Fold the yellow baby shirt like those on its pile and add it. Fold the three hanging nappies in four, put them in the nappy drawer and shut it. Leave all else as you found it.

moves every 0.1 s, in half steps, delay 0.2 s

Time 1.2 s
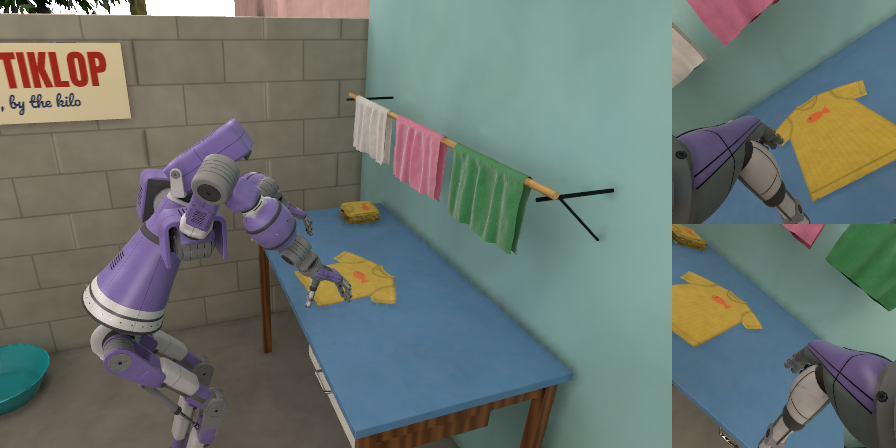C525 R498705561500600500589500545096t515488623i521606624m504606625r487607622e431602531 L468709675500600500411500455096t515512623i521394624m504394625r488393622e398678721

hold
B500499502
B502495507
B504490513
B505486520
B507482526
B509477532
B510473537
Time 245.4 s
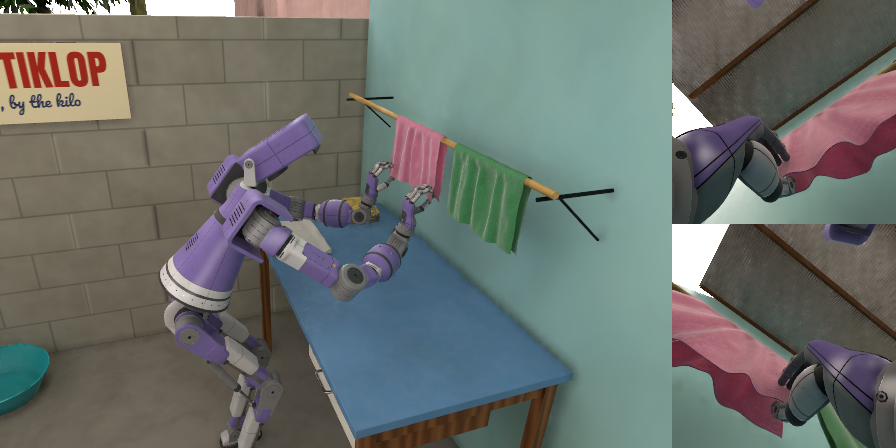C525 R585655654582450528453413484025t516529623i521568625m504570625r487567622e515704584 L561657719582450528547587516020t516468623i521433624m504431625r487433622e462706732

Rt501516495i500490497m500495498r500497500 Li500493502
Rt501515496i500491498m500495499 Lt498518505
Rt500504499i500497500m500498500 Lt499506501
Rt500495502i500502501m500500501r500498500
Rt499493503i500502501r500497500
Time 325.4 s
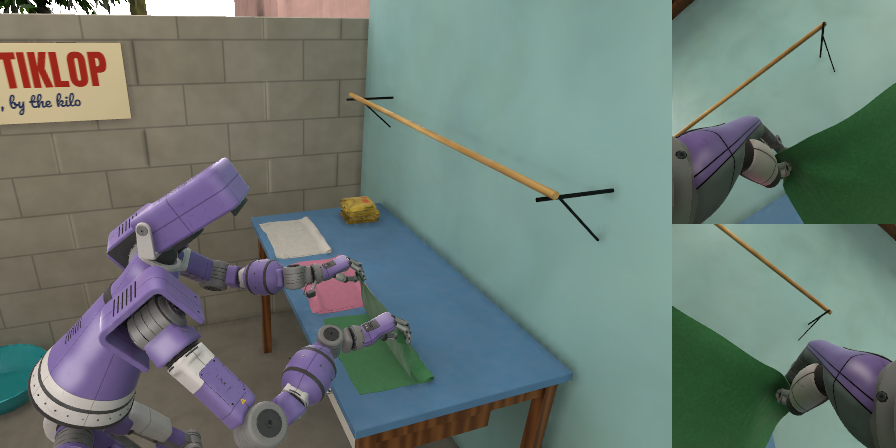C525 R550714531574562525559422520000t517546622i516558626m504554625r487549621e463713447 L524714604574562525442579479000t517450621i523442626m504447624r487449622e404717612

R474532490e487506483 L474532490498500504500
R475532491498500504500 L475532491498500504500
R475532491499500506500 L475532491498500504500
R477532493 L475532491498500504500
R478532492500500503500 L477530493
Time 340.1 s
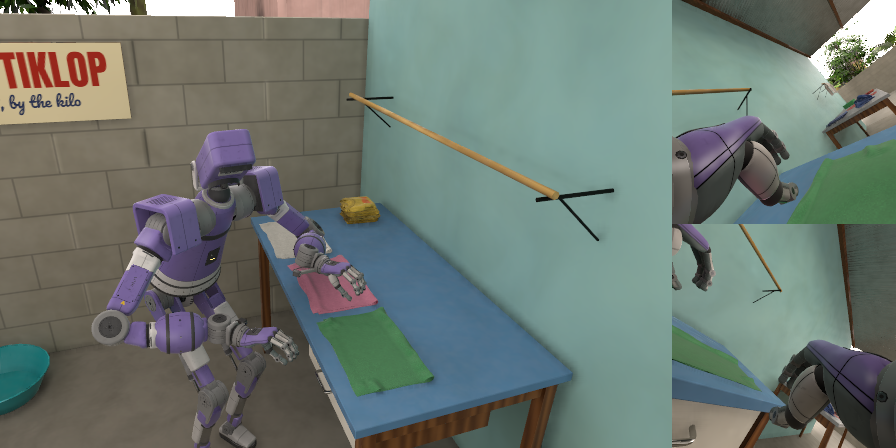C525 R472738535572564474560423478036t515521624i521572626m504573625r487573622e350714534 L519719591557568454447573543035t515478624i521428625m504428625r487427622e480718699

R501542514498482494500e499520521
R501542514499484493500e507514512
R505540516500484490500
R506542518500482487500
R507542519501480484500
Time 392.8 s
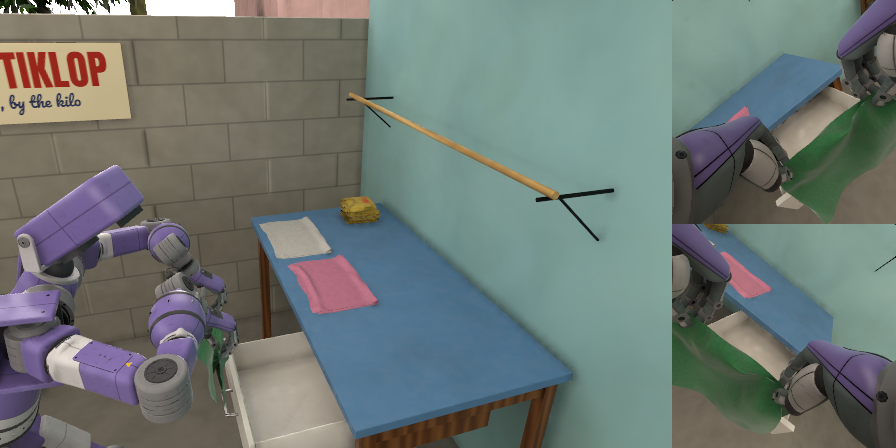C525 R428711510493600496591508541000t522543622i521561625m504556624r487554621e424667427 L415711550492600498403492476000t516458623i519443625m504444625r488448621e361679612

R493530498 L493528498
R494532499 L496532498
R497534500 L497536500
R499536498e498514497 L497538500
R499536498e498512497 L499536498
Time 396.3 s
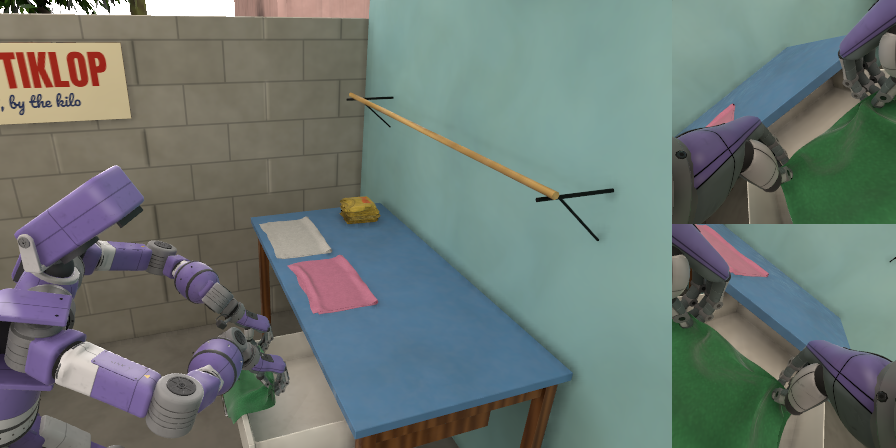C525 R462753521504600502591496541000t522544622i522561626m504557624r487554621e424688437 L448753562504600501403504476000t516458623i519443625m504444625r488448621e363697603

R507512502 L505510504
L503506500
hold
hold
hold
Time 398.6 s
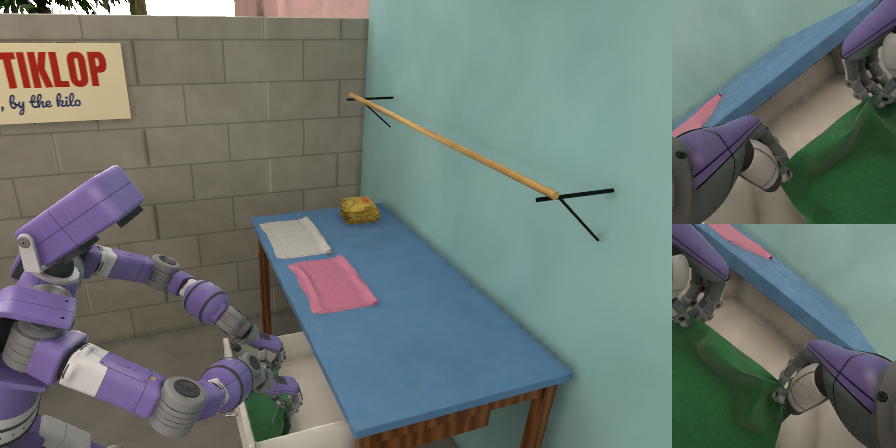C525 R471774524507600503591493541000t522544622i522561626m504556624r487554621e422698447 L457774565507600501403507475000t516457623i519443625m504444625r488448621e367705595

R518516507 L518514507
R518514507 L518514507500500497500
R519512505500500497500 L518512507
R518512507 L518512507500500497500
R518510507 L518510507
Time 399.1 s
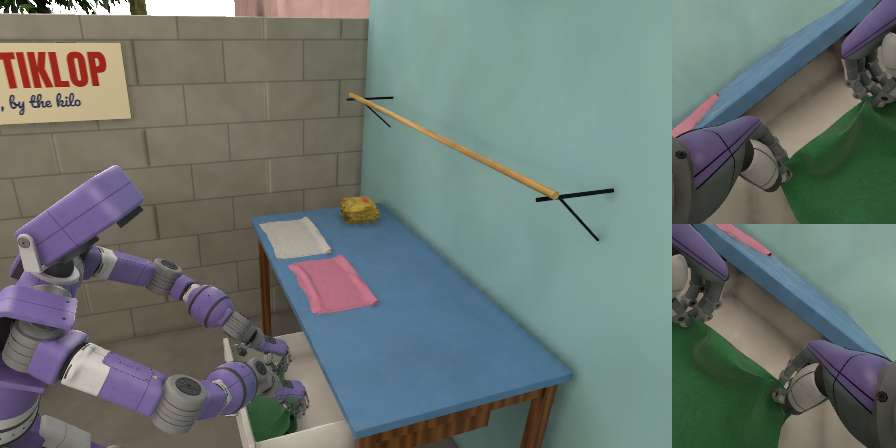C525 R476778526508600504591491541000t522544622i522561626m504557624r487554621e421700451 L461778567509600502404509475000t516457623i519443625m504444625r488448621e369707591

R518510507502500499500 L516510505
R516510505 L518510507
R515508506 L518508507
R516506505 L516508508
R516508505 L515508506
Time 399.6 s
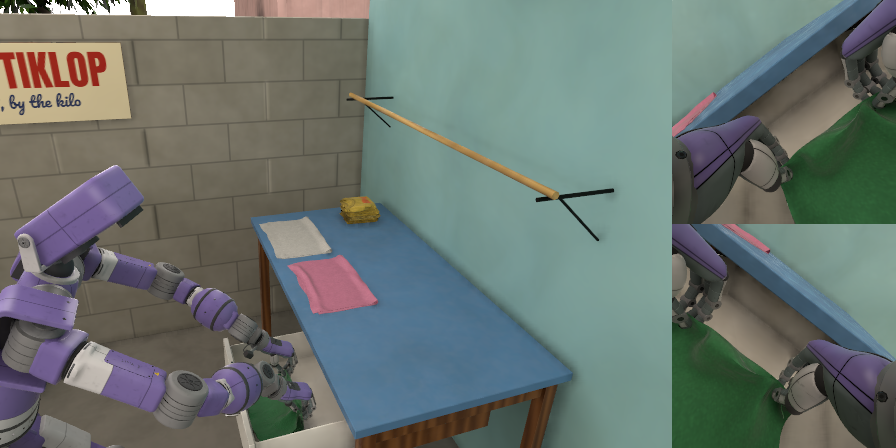C525 R481781528509599505591490541000t522544622i522561626m504557624r487554621e420702458 L467781568510599502404510476000t516457623i519443625m504444625r488448621e373707585

R518508507 L516506505
R516508505 L516506505
R514506505 L516506505
R511504504 L511504504
R508502504 L508502504
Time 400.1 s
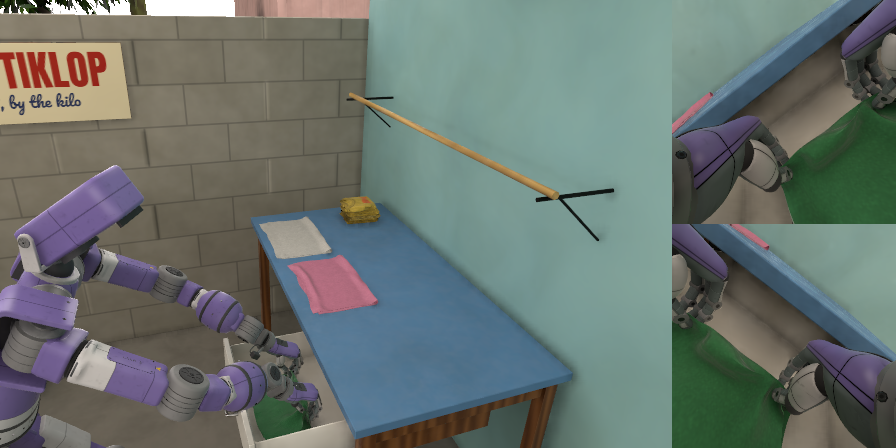C525 R485783529509599505591490541000t522544622i522561626m504557624r487554621e419702463 L471783570510599502404510476000t516457623i519443625m504444625r488448621e376707581

R507502502 L504504502
L503502500
hold
hold
hold
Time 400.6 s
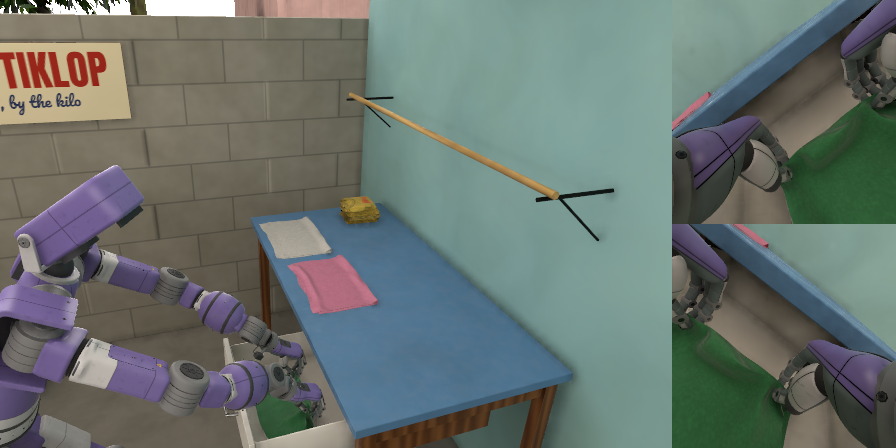C525 R487784530509599505591490541000t522544622i522561626m504557624r487554621e419703466 L473784571510599502404510475000t516457623i519443625m504444625r488448621e377707579

hold
R500502500 L500504500
R500504500 L500506500
R502508499 L502508499502500499500
R503510500500500497500 L503508500
R503508500 L503508500500500497500
R503504500500502497500t497522489i498482493 L501506502
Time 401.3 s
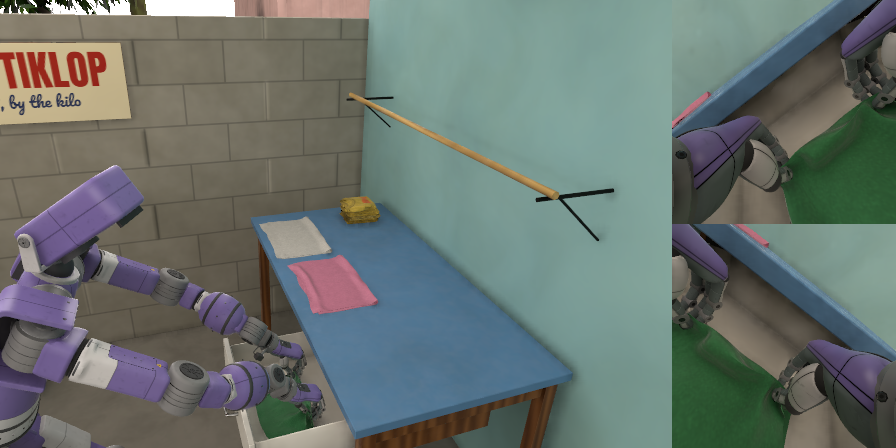C525 R487785530509599505591489541000t522544622i522561626m504557624r487554621e418703466 L473785570511599503404511476000t516457623i519443625m504444625r488448621e378707578

R503502500t496517493i498485495m501495498 L503504500t502481491i501514494m500507497r500499500
R503502500502500499500t496515494i498486495m501496498 L504502502502500499500t500496498i501505498m500501499r499495501
R504502502t495509496i499489496m500497498r500501500 L504500502500500497500t499507501i501499500m500498500r500492500
R504500502500500497500t494499500i500494499m500501500r500504500 L501500502500500497500t498508502i500498501m500497501
Rt494490502i500499500m500504501r500507500 L502500503t499510502i500495501m500494501r500494500
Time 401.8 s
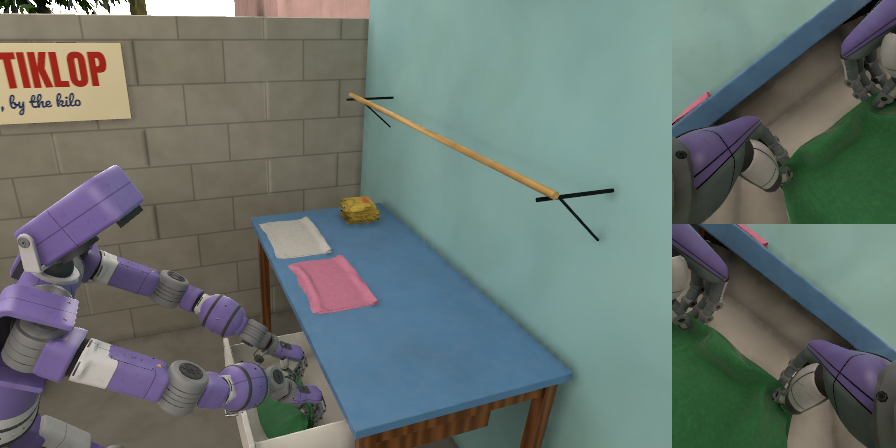C525 R488786530512599505591487540001t522544623i521562626m504557625r487554621e418704468 L474786571512599503404513476000t516458623i521443625m504444625r488447621e378708576

R503500500500500497500t494490502 L504500502500500497500t499506501i500497500m500497500r500497500
R504500499t496488500i500504499m500505500r500506500 L504498499t500505500i500496500m500496500r500496500
R504498502502500499500t499496500i500501500m500501500r500501500 L503498500500500497500t500501500i500499500m500499500r500499500
R504498502502500496500t500495500i500505500m500504500r500505500 L504498502t500504500i500496500m500496500r500496500
R504498502t500498500i500503500r500503500 L504498502502500499500t500501500i500498500m500498500r500498500
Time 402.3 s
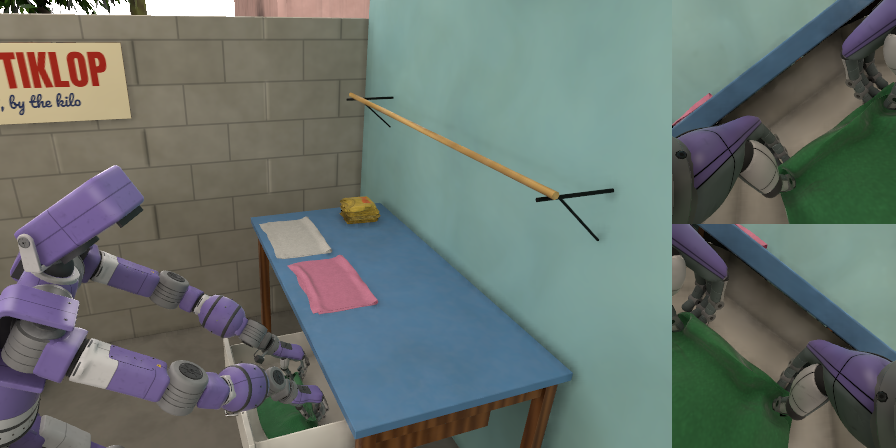C525 R489786530513599506590485540017t515530624i521562625m504562625r487563621e417705468 L475786571515599503404515476017t515469625i521438626m504437625r488437621e378709576

Rt500496500i500505500m500505500r500506500 L504498502502500496500t500505500i500495500m500495500r500495500
R504498502502500499500t500499500i500502500m500502500r500502500 L504498502t500501500i500498500m500498500r500498500
R504498502502500496500t500497500i500503500m500503500r500503500 L504498502500500497500t500504500i500496500m500496500r500496500
R504496502502500496500 L506496501500500497500t500502500i500499500m500499500r500498500
R506494501502500496500t501497500i500502500m500503500r500502500 L504496502502500496500t500503500i500497500m500498500r500497500
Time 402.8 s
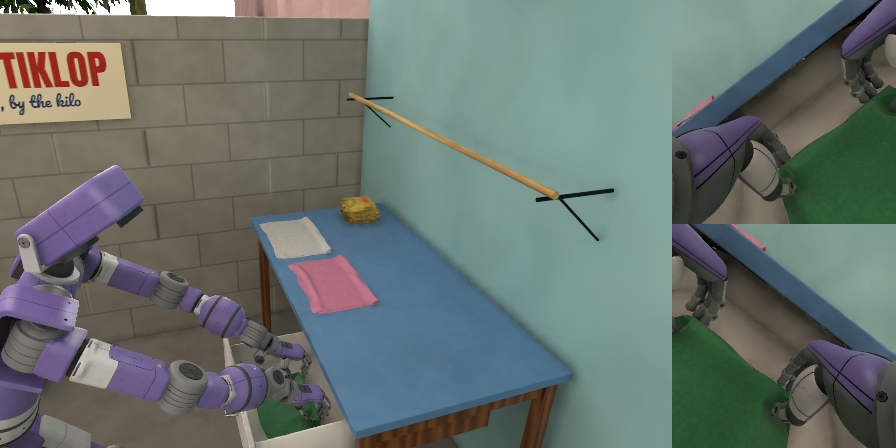C525 R490785531516598507590483540025t514527624i521567625m504567625r487568621e417705469 L476785571517598504405518476025t515473625i521433626m504433625r488433621e378709575

R506492501i500502500r500502500 L504494502i500499500r500499500
R503492500500500497500t500498500i500502500m500502500 L503492500500500497500t500502500i500498500m500498500r500498500
R503490500t500498500r500502500 L503490500
R500488500 L498488501t501502500i500498500m500498500e498492514
R497484500i500501500m500501500 L497484500r500499500e496490521
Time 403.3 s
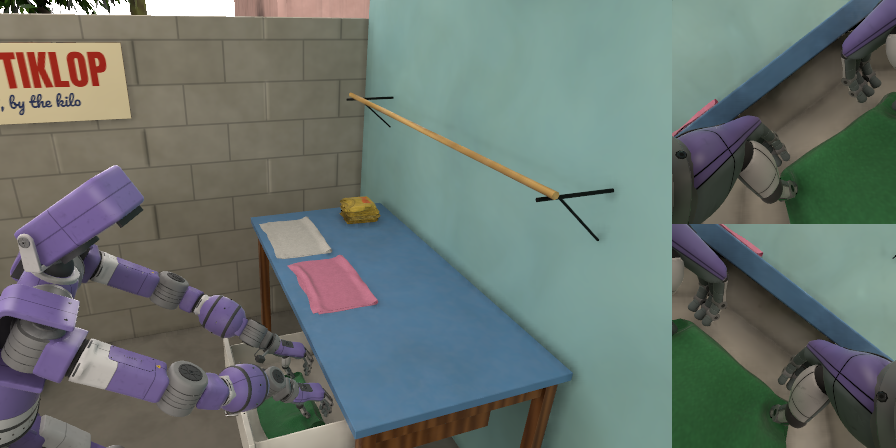C525 R491783531519598508590480540032t515524624i521570625m504570625r487571621e417705468 L477783572520598505405520476031t514476625i521430626m504430625r488430621e378709576

R493482498e511486479 L493480498t500501500e493492523
R492478496t500499500m500501500e513484475 L490478497t500501500m500499500r500499500
R489472496e511484471 L489474496
R486472495t500499500i500501500r500501500e510486467 L486472495i500499500r500499500
R486470495e510486470 L488468494
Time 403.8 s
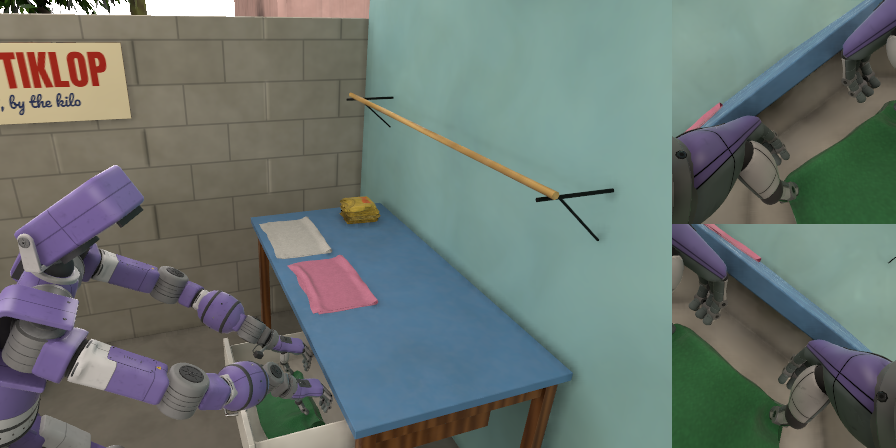C525 R490779531519598508589479540035t515522624i521572625m504572625r487572621e419702463 L476779572520598505405521476034t515478625i521428626m504428625r488428621e376707581

R485470497t500499500m500501500e508486471 L485470494t500501500m500499500
R486464495e510482470 L485464494
R482462493t500499500i500501500r500501500e511480471 L482462493t500501500i500499500r500499500
R480456493500500503500 L480456493500500503500
R478448492t500499500m500501500 L477450493t500501500m500499500
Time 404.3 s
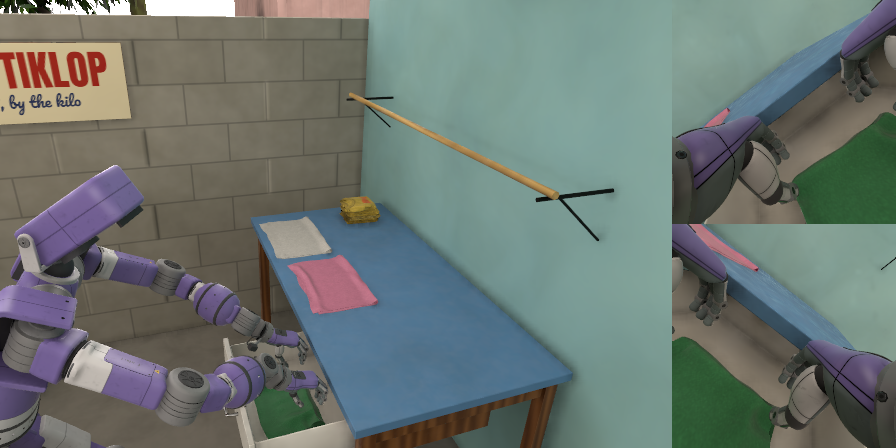C525 R486770529519598508589479540037t515521624i521573625m504573625r487573621e422699455 L472770570520598505405521476036t515479625i521427626m504427625r488427621e372705589

R475446491498500504500 L475446491498502504500
R474444492498500507500t500499500i500501500r500501500 L475444491499502506500t500501500i500499500r500499500
R475446491 L475444491499500506500
R477450490498500504500t500499500m500501500e508468478 L475450491499500506500t500501500m500499500e494472522
R478454492498500504500 L480454493498500504500e497472520
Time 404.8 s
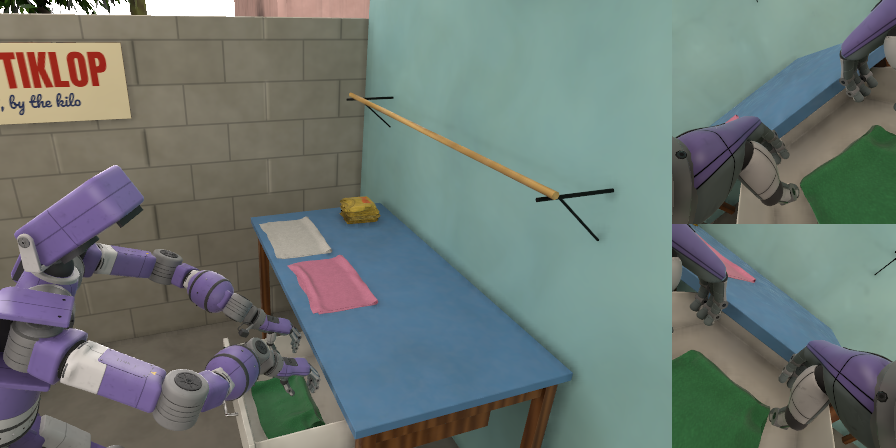C525 R480756527516598507590482540039t515520624i521574626m504574626r487574621e424692446 L466756568518598505405518477039t515480625i521426626m504426625r488426621e369699597

R482460493498500504500t500499500i500501500r501501500 L482460493498500504500t500501500i500499500r500499500
R488474497498500504500 L488474494498500504500
R493482498r500501500 L492482496
R494492499
R498496501
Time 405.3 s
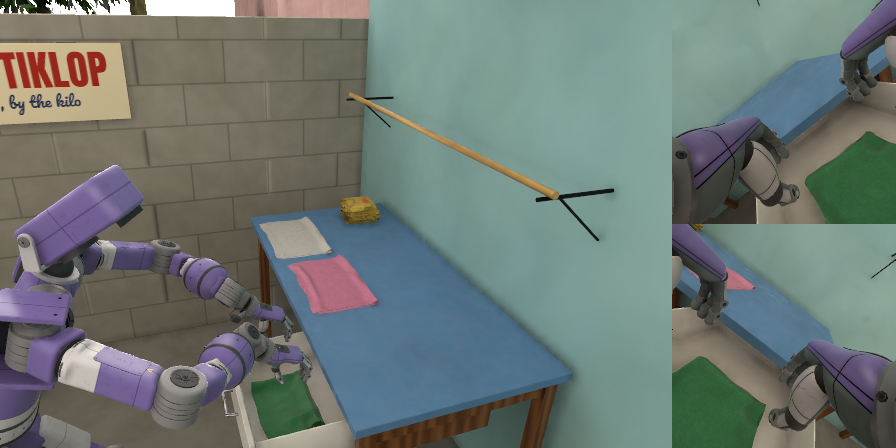C525 R474745525514599506591485540041t515519624i521575626m504575626r488575621e425685441 L460745566514599504404515476041t515481625i521425626m504425626r487424621e367694601

hold
hold
R496496501498502501500t500497500i500502500m500503500r500502500 L501494504501502502500t500502500i500498500m500498500r500498500
R491492505498506501500t500494500i500505500m500506500r500505500 L502490509500506503500t500506500i500495500m500495500r500495500
R483486508500512503500m500505500 L501484514500512503500
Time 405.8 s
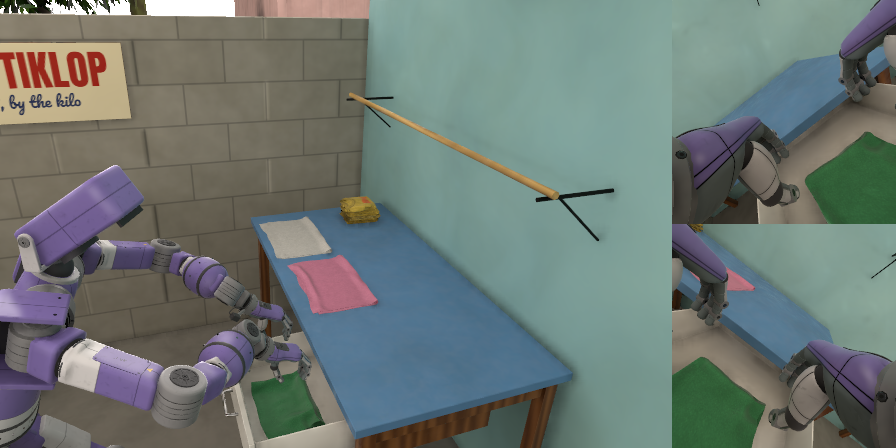C525 R474744525513599506591486540041t515519624i521575626m504575626r487576621e426685441 L460744566514599504404514476041t515481625i521425626m504425626r487424621e367693602

R477480510500516503500 L502480519500518503500
R471474512498520504500 L503474523498522504500
R467472516499524506500 L502472526499524506500
R465474517499526506500 L502472526499526506500
R463474518498526504500e506488541 L505472526499526506500
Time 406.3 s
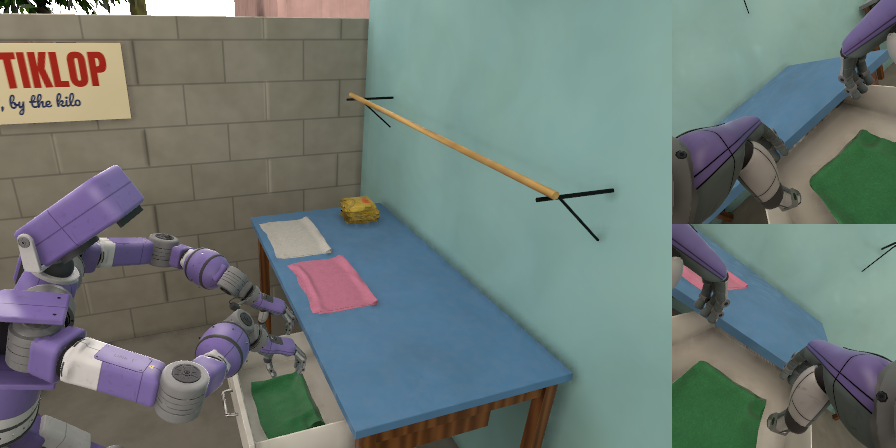C525 R468739528511599503596489527052t514513624i521580626m504581626r487581621e426684446 L460739571511599501401511491051t515487624i521420626m504420626r487420621e365688606

R466478518498524504500 L506476524498524504500
R467480520498524504500i500501500r500501500 L503482523500524503500i500499500m500499500r500499500
R467486520499524506500 L502486519500524503500
R467490520498524504500t501499500i500501500m500501500r500501500 L502490516501524504500t500501500i500498500m500498500r500498500
R467494523498524504500 L504492515501526504500r500499500
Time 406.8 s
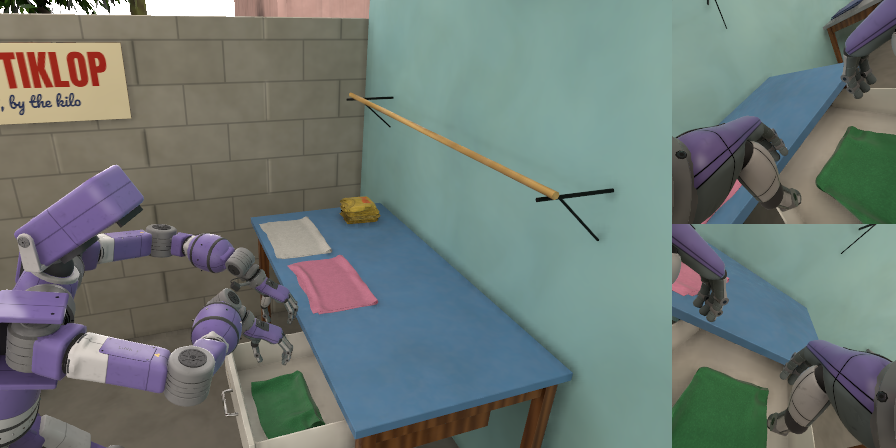C525 R459733532507600501600493506052t514513624i521580626m504581626r487581621e427682454 L461733577507600499401507512052t515487624i521420626m504420626r487419621e364683608

R464492525501526504500t500498500i500501500m500502500r500502500 L505490516502528503500t500502500r500499500
R462492527501528504500e493500553 L502492516502526503500r500499500
R464492528501528504500i500502500e493490556 L501494514501526504500i500499500m500499500
R465494527500524503500t500499500e493482553 L503494513501526504500r500499500
R467496526500524503500t500499500i500502500m500501500r500501500e492478552 L504494512502526503500t500501500i500498500m500498500r500498500
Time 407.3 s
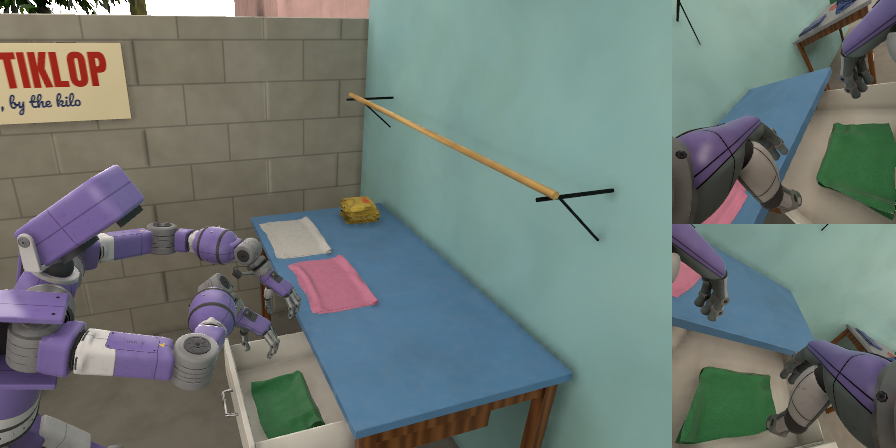C525 R449731539503600500598497479056t515511624i521582626m504582626r487583621e426683470 L462731581503600499407503538056t515489625i521418626m504418626r487417621e367681607

R472496522500522503500t500499500e493478543 L503496510502520503500
R476496518501518504500t500498500m500502500r500502500e494476535 L503496510501516502500t500502500
R483496513500512503500t500499500e494484525 L501498507501512502500
R492496509500508500500e495490516 L501498504501508502500
R495500504e499490506 L500498500500504500500
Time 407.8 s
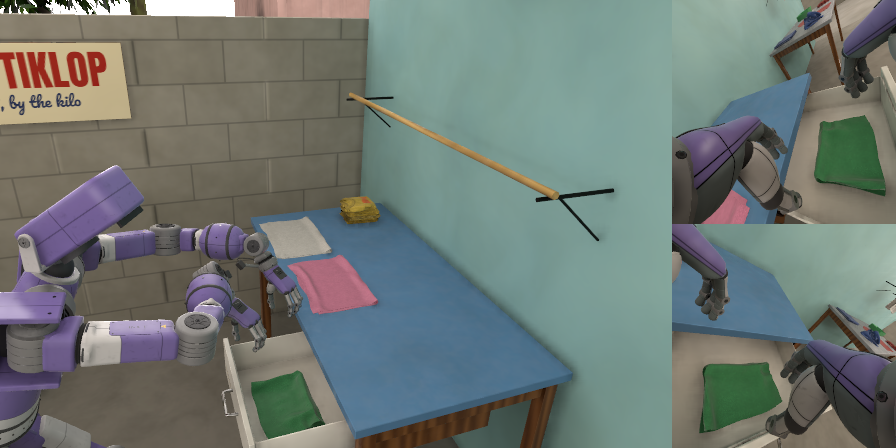C525 R441730545500600500592500460059t515510624i521584626m504584626r487585621e424677481 L462729584500600500417500555059t515490625i521416626m504416626r487415621e370680604

R498500501e501494502
L500500500
hold
hold
B500501500
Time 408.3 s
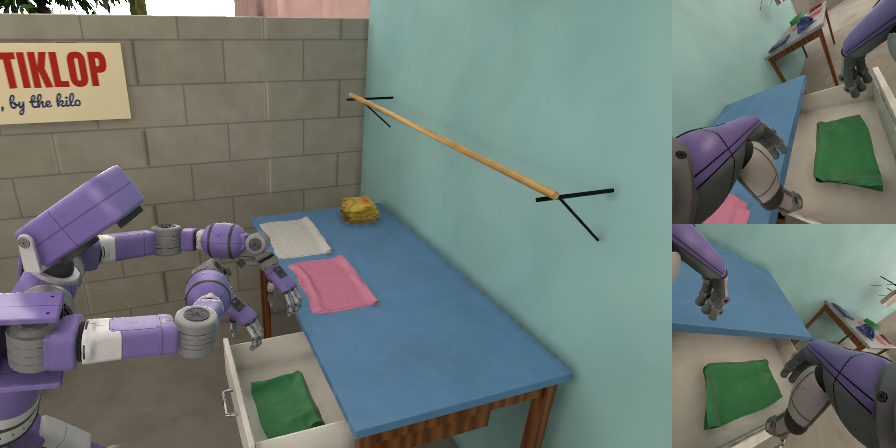C525 R440729546500600500591500458060t515509624i521584626m504585626r487585621e424676482 L462729584500600500418500558059t515491625i521416626m504416626r487415621e371680604

B500502499
B501504498
B501506497
B501508496
B502510495
B502512494
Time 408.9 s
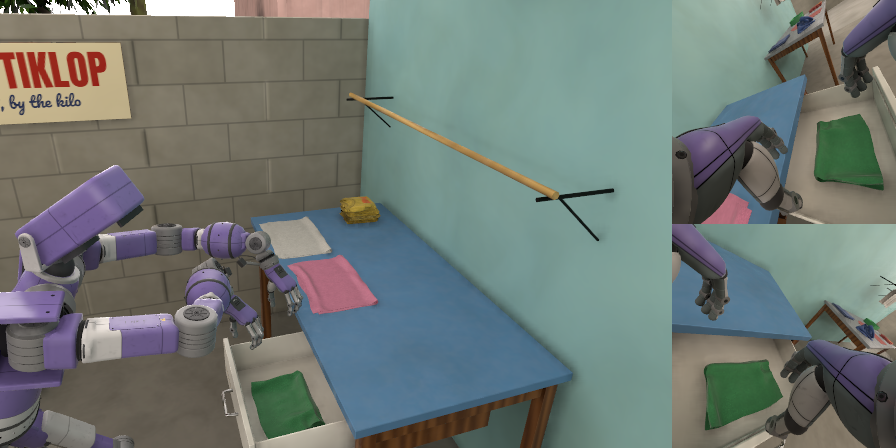C525 R440729547500600500590500457060t515509624i521584626m504585626r487585621e423676484 L463729585500600500419500558059t515491625i521416626m504416626r487415621e371680606

B502513493
B502515492
B503517491
B503518491
B503520490
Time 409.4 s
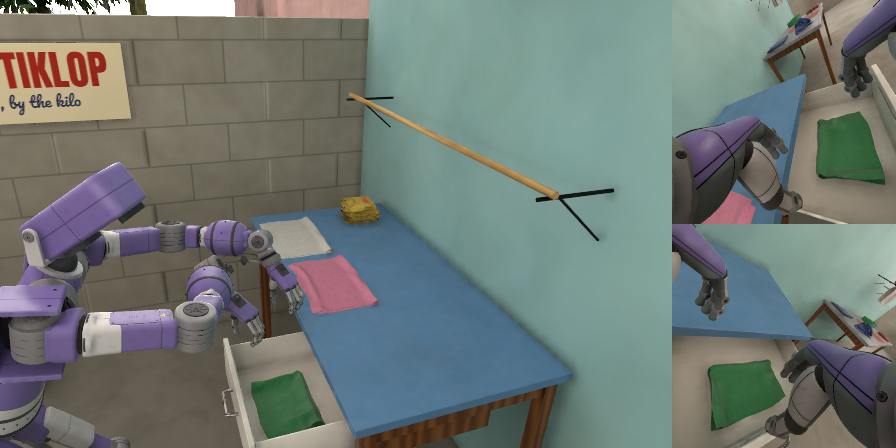C525 R440729550500600500589500455060t515509624i521584626m504585626r487585621e422676487 L464729588500600500420500560059t515491625i521416626m504416626r487415621e373680611

B504521489
B504523488
B504524488
B504526487
B505527486
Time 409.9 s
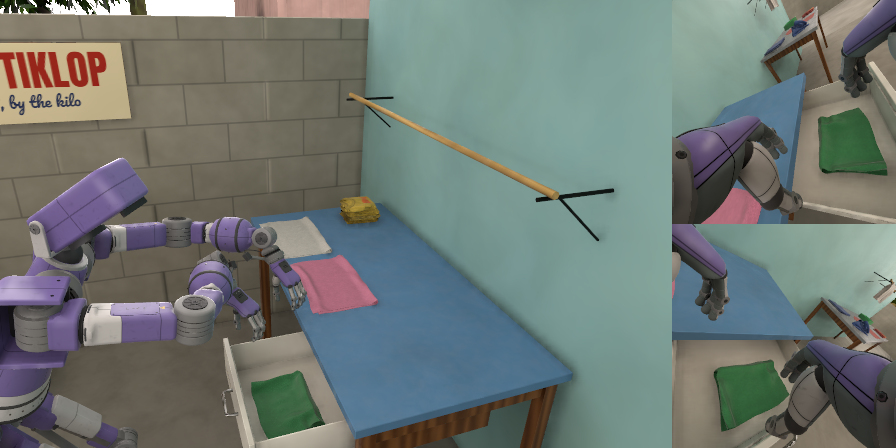C525 R441729557500600500587500451060t515509624i521584626m504585626r487585621e420676496 L466729594500600500423500563059t515491625i521416626m504416626r487415621e376680622

B505529485
B505530485
B505531484
B505532483
B506533483
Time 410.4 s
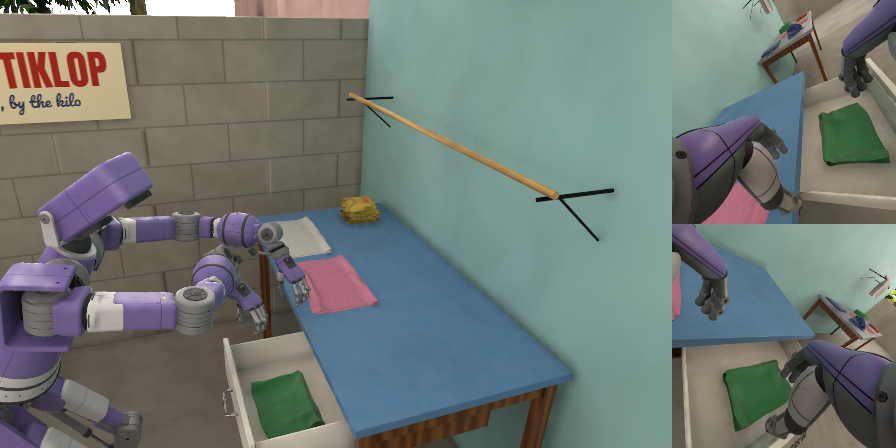C525 R442729565500600500585500447060t515509624i521584626m504585626r487585621e418676504 L468729601500600500426500567060t515491625i521416626m504416626r487415621e380680631

B506534483
B506536482
B506537481
B506537481
B507537481
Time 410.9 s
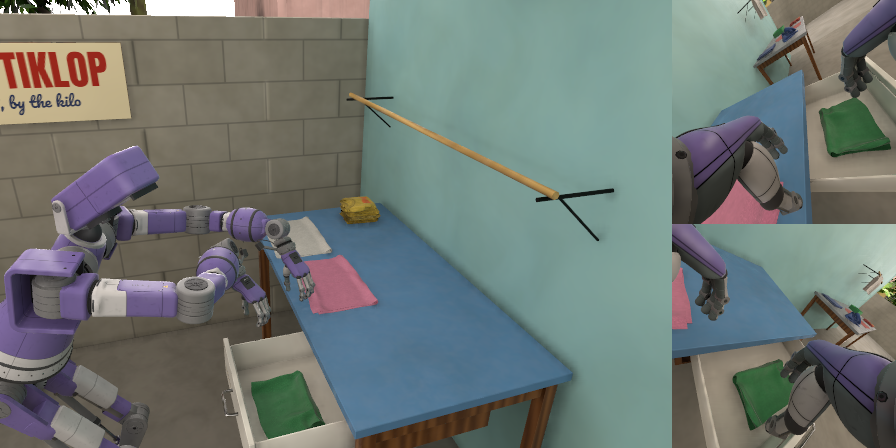C525 R443729575500600500581500442060t515509624i521584626m504585626r487585621e415676515 L472729609500600500430500572060t515491625i521416626m504416626r487415621e386680645

B507538480
B507539480
B507539480
B507540480
B507540479
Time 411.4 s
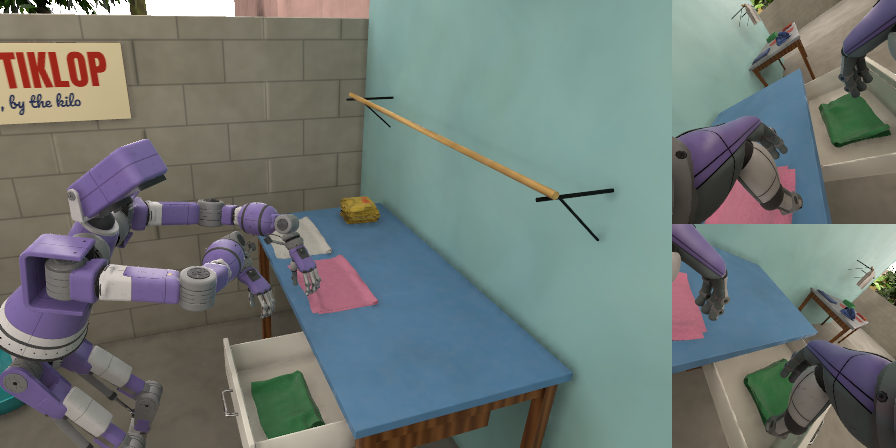C525 R446729588500600500576500435060t515509624i521584626m504585626r487585621e414676532 L478729619500600500436500577060t515491625i521416626m504416626r487415621e396680664

B507541479
B507542479
B507541479
B507540479
B507541479
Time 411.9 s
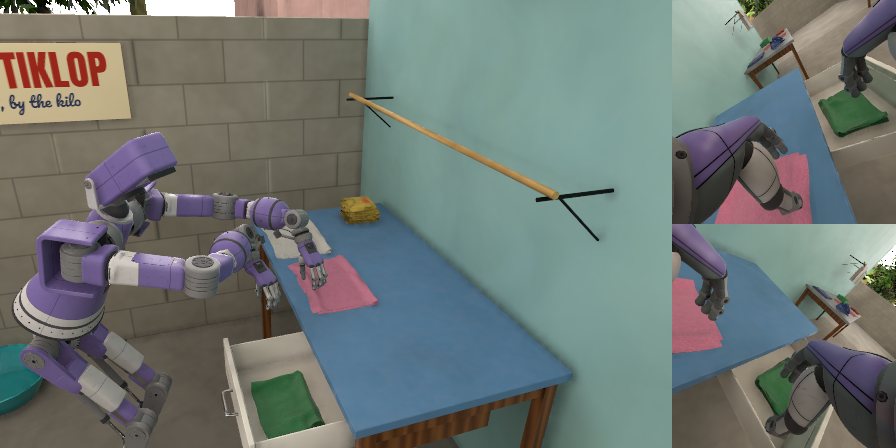C525 R450729600500600500571500429060t515509624i521584626m504585626r487585621e413676546 L484729628500600500443500582060t515491625i521416626m504416626r487415621e406680680

B507542479
B507541479
B507541479
B507539480
B507540479
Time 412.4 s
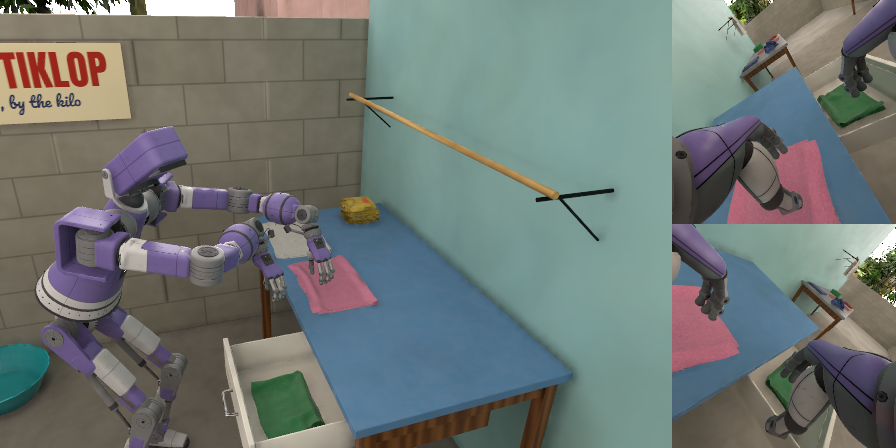C525 R454729610500600500565500424060t515509624i521584626m504585626r487585621e414676558 L490729636500600500449500586060t515491625i521416626m504416626r487415621e415680691

B507539480
B507538480
B507538481
B506537481
B506537481
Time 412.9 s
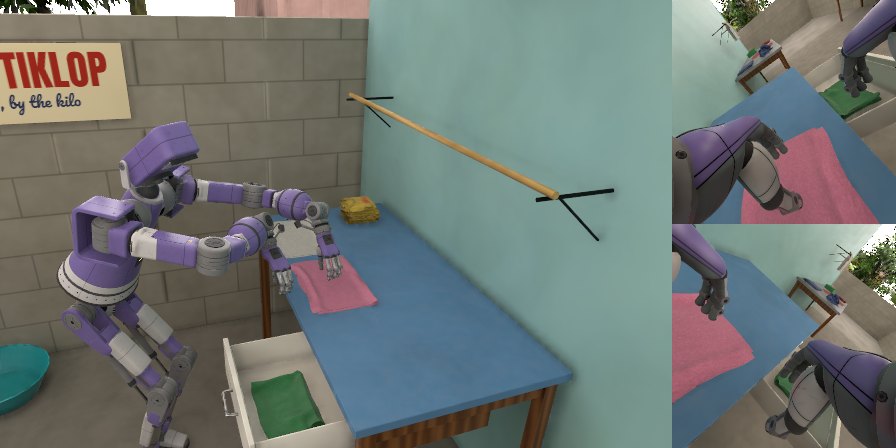C525 R461729622500600500559500419060t515509624i521584626m504585626r487585621e416676575 L499729645500600500456500590060t515491625i521416626m504416626r487415621e429680707

B506536482
B506535482
B506534482
B506532483
B506532484
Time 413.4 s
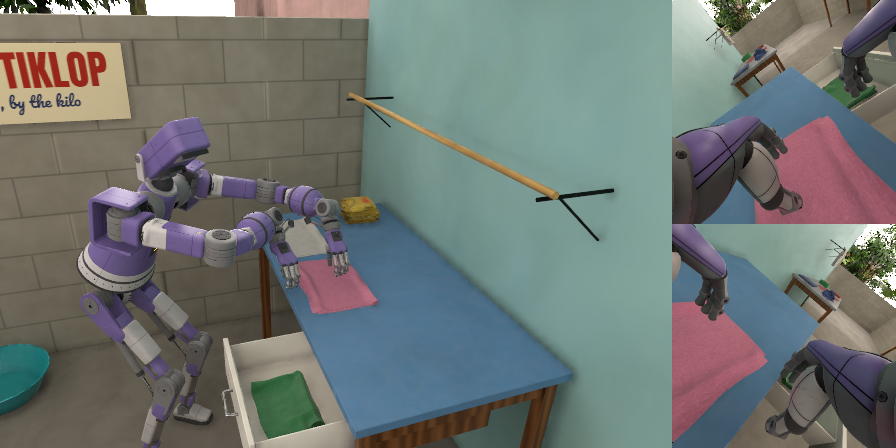C525 R466729631500600500553500415060t515509624i521584626m504585626r487585621e418676587 L506729652500600500462500593060t515491625i521416626m504416626r487415621e441680719

B505531485
B504529485
B504527486
R499500498 B505526487
B505525487
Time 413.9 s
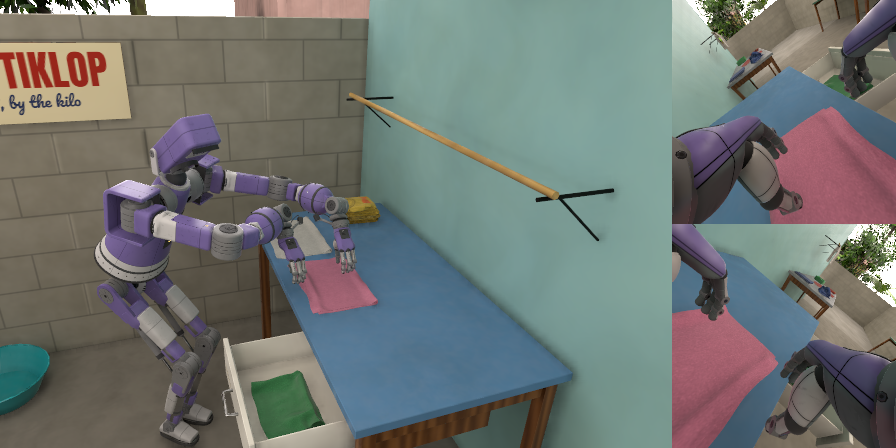C525 R471729639500600500548500413060t515509624i521584626m504585626r487585621e421676596 L512729657500600500468500595060t515491625i521416626m504416626r487415621e449680726

B504524487
B503522489
B503521490
B503519490
B503517491
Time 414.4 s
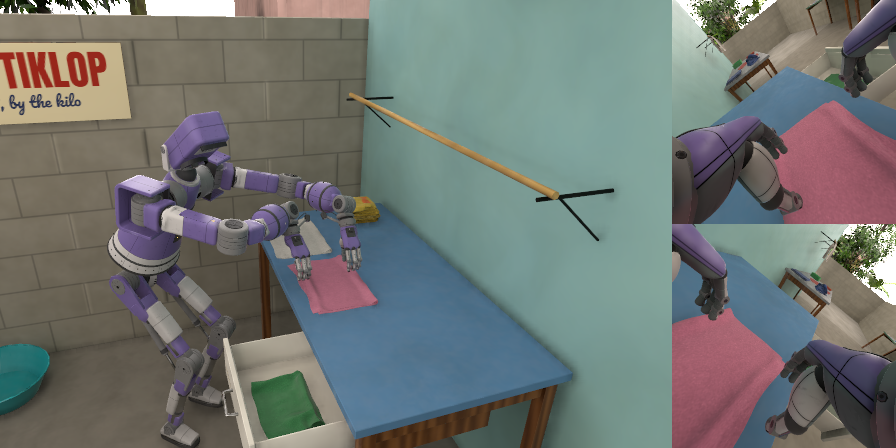C525 R476729644500600500544500410060t515509624i521584626m504585626r487585621e423676604 L517729660500600500472500596060t515491625i521416626m504416626r487415621e458680733

B503516492
B502514493
B502512494
B502510495
B501509495
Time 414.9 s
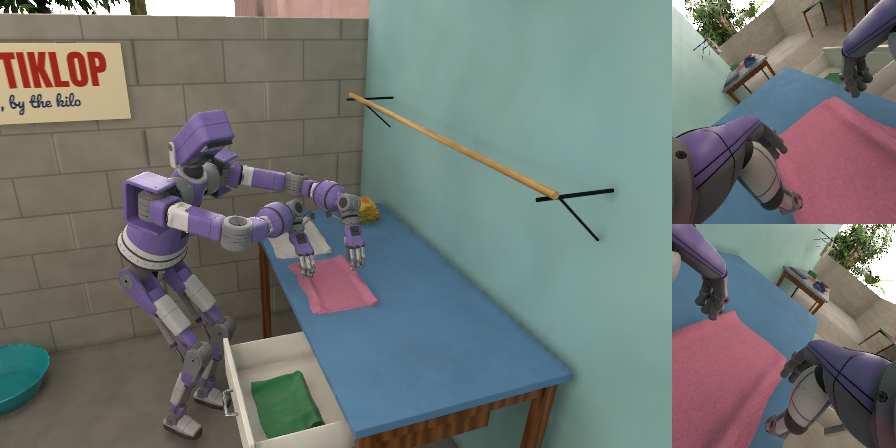C525 R479729648500600500541500409060t515509624i521584626m504585626r487585621e425676610 L521729663500600500475500597060t515491625i521416626m504416626r487415621e464680737

B501507496
B501505497
B501503498
hold
hold
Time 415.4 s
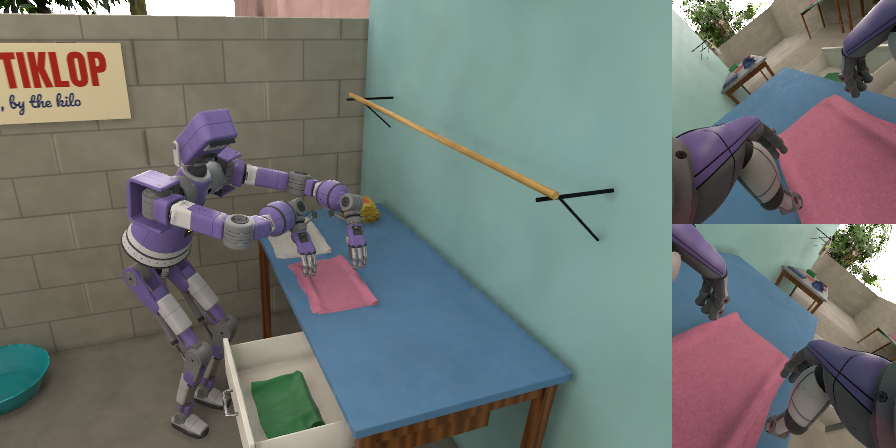C525 R481729650500600500540500408060t515509624i521584626m504585626r487585621e426676613 L523729664500600500477500597060t515491625i521416626m504416626r487415621e468680739

R500502503 L500502503
R501506507e502490503 L501506507
R501512512e505488509 L501512512
R503514513500498500500e505494514 L501516514500498500500
R504518515e504500512 L501518517
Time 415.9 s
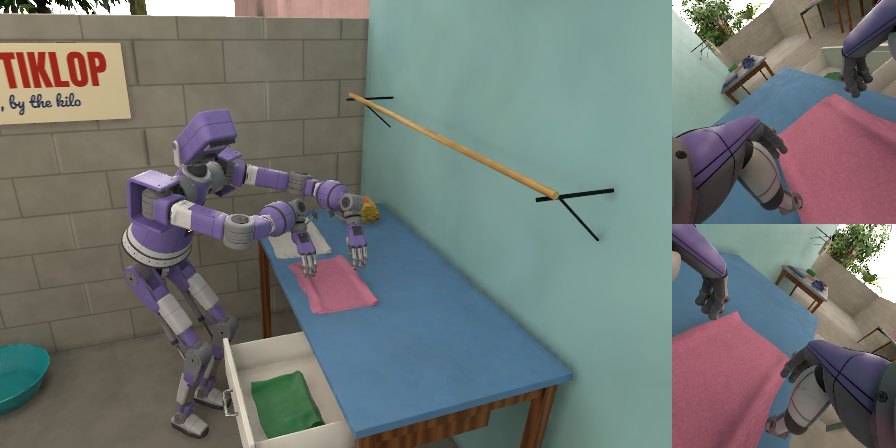C525 R481730651500600500540500408060t515509624i521584626m504585626r487585621e427676613 L523730664500600500477500597060t515491625i521416626m504416626r487415621e468681740

R501520514e504510515 L501522517
R501520512e501512512 L501522512
R502520509 L501518507500498500500
R501522504 L501522504
R501522502 L500524503
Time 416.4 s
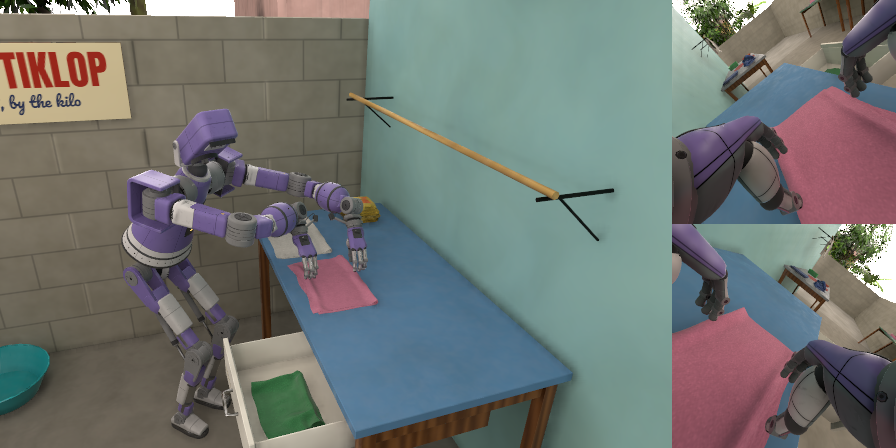C525 R482735654500600500540500408060t515509624i521584626m504585626r487585621e428677617 L524735669500600500476500597060t515491625i521416626m504416626r487415621e467683743

R500524500 L500524500
R500524500 L500522500
R500516500 L500518500
R500512500 L500514500
hold
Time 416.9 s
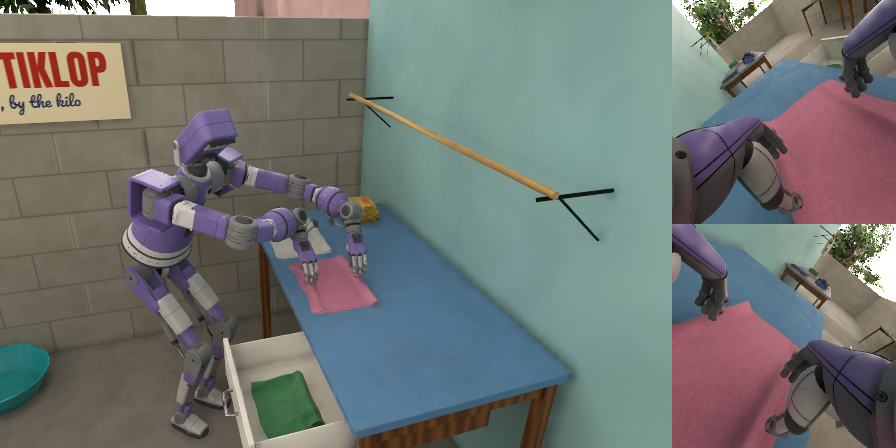C525 R482741655500600500540500408060t515509624i521584626m504585626r487585621e428680618 L524741669500600500475500597060t515491625i521416626m504416626r487415621e466686742

hold
R500500500 L500500500
hold
R500502500 L500502500
R500510500 L500510500
R500520500 L500520500
R500524500 L500526500
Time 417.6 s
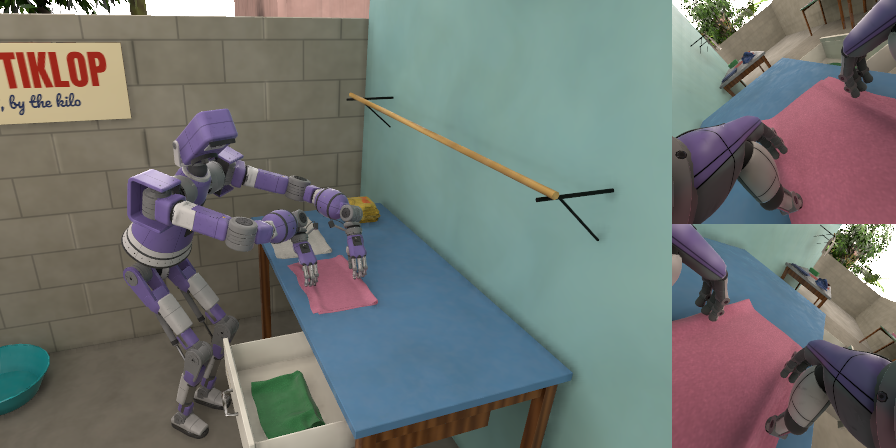C525 R482743655500600500540500409060t515509624i521584626m504585626r487585621e427681618 L524743669500600500475500597060t515491625i521416626m504416626r487415621e466687742

R500524500 L500524500
R500518500 L500516500
R500510500 L499510498
R500506500 L499508498
L500508500
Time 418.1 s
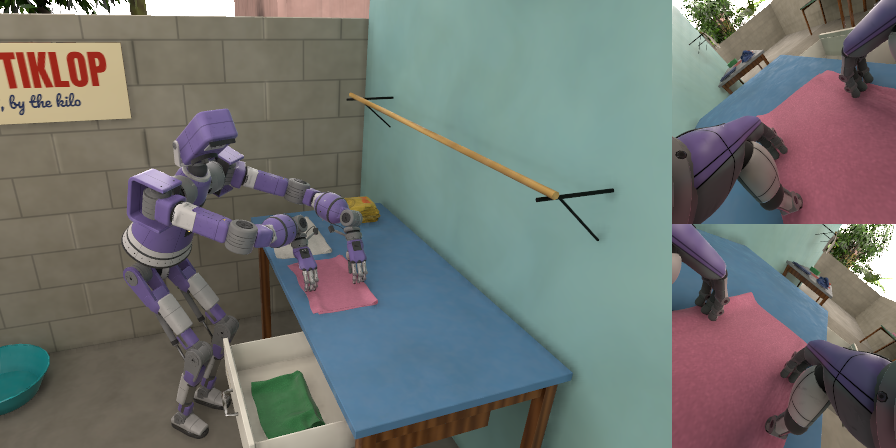C525 R482748655500600500540500409060t515509624i521584626m504585625r487585621e427684619 L524748669500600500475500597060t515491625i521416626m504416626r487415621e465689740

R500506500 L500510500m500499500
hold
Li500499500
Lt501499500m501498500
Rt500499500 Li499498500
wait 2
Rt500502500i500498500m500497500r500497500 L501508502t501497500i500501500m500502501r500502500
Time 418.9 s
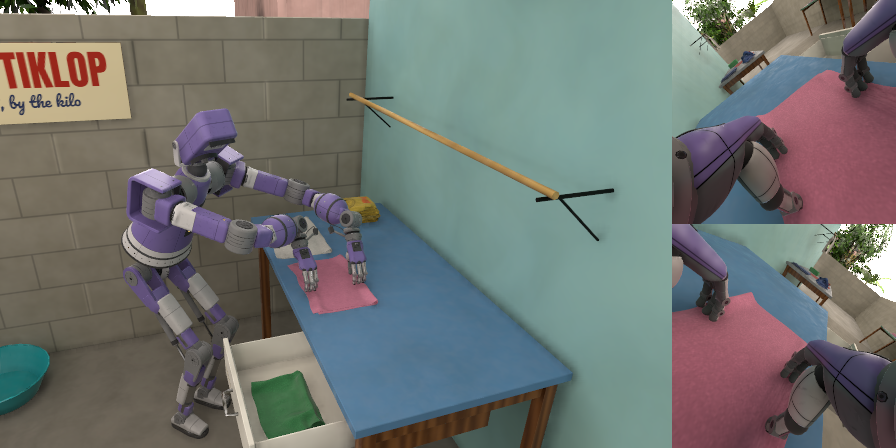C525 R482748655500600500540499408060t515509624i521584626m504585625r487585621e427684620 L524749669500600500475500597060t515491624i521416626m504416625r487415621e465690740

Rt501509500i499495500r500494500 Lt501493500i500503500m500501500r500505500
Rt501519498i499490499m500495499 Lt501481498i500510499m500505499r500505500
R499506498t502526496i499487498m500493499r500495500 L500508503t502471495i500516498m500509499r500505500
Rt501518497i500490499m500492500r500494500 Li500515498m500510499r500505500
R500506500t500506499m500493500r500492500 Lt501490498m500508500r500508500
Rt499497501r500492500 L500506503t499502501i500505500m500506500r500510500
Rt499495502m500497501r500493500 L500508503t499506503i500502501r500508500
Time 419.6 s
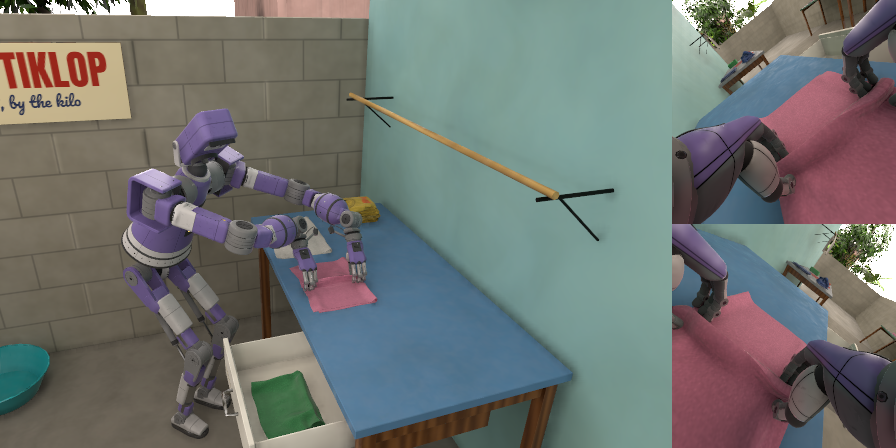C525 R482749655500600500540500409024t516533621i520570624m504576624r487576621e427684620 L524749669500600500475500597019t517463620i521431624m505426624r487424622e465690740

Rt500495502 Lt499506502m500502501r500506500
R500506500t500495502i500501501 Lt499505502r500504500
Rm500499501r500499500 Lm499501501
Rt500494501i500503501m500501501r500502500 Lt500505501i500497501m499499501r500498500
Rt500490501i500506501m500504501r500507500 L501510504t500510501i500492501m500494501r500491500
